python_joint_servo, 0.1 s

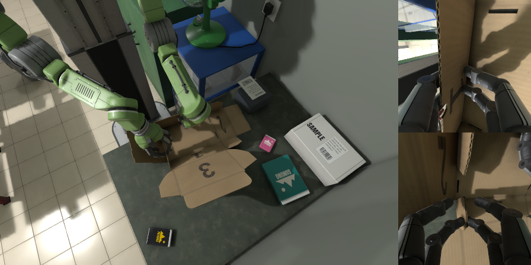R joints -29 -34 67 57 26 -81 -35, 445 19 80, 29 22 -93, 3 97 24, 33, tips 19 -25 146, 18 24 147, -18 6 146, -18 -6 145. L joints -5 -13 34 66 57 -143 -124, 342 171 23, -39 3 -92, 92 -8 -39, 0, tips 18 4 144, 18 -9 146, -18 -12 147, -18 2 145. Torso joints 827. Base. Camera 726 -10 799, -35 23 -91, 51 86 2
right.servo_j([-0.506, -0.597, 1.170, 0.994, 0.461, -1.416, -0.607])
right.gripper.move(0.033)
right.move_thumb(0.019, -0.025, 0.146)
right.move_index(0.018, 0.024, 0.147)
right.move_middle(-0.018, 0.006, 0.146)
right.move_ring(-0.018, -0.006, 0.145)
left.servo_j([-0.092, -0.220, 0.593, 1.148, 0.987, -2.493, -2.158])
left.gripper.move(0.000)
left.move_thumb(0.018, 0.004, 0.144)
left.move_index(0.018, -0.009, 0.146)
left.move_middle(-0.018, -0.012, 0.147)
left.move_ring(-0.018, 0.002, 0.145)
torso.move(0.827)
base.move(0.000, 0.000, 0.000)

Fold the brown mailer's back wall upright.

right.servo_j([-0.531, -0.637, 1.154, 1.010, 0.459, -1.383, -0.605])
right.move_index(0.018, 0.024, 0.146)
right.move_middle(-0.018, -0.036, 0.111)
right.move_ring(-0.018, 0.036, 0.110)
left.servo_j([-0.094, -0.211, 0.583, 1.143, 0.978, -2.477, -2.158])
left.move_thumb(0.018, -0.012, 0.136)
left.move_index(0.018, 0.017, 0.131)
left.move_middle(-0.018, 0.018, 0.131)
left.move_ring(-0.018, -0.022, 0.130)
